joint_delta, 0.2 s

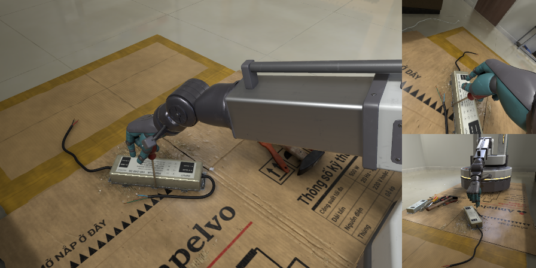R joints -11 72 167 0 -33 10, 766 166 117, 3 11 -99, 100 6 3, 0, tips 23 51 123, 21 77 123, 5 46 100, -9 30 92, -17 31 59. Torso joints 11. Camera 326 434 655, 51 -53 -68, -72 -69 0

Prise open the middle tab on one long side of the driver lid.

R523491510673490282500t489511495i500500500m500493493r503497492l500500500 T499
